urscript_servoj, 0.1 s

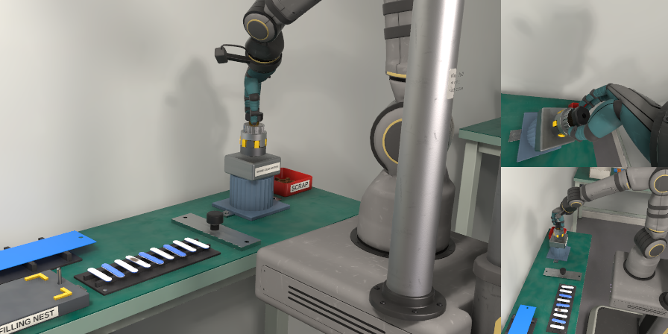R joints -26 1 -31 120 -37 35 62, 468 -80 985, -2 0 -100, 76 -64 -1, 39, tips 13 13 105, 20 65 106, 6 65 106. Torso joints 520. Base. Camera -483 821 1264, 70 -66 -28, -68 -73 3
servoj([-0.4603, 0.0186, -0.5326, 2.0858, -0.6446, 0.6142, 1.0816])
rq_move(132)
set_thumb([0.013, 0.013, 0.105])
set_index([0.020, 0.065, 0.106])
set_middle([0.006, 0.065, 0.106])
set_torso([0.520])
set_base([0.000, 0.000, 0.0000])

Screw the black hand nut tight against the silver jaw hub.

servoj([-0.4248, -0.0349, -0.6136, 2.1332, -0.2185, 0.4144, 0.2803])
set_thumb([0.012, 0.014, 0.105])
set_middle([0.005, 0.066, 0.106])
set_base([0.000, 0.000, 0.0001])
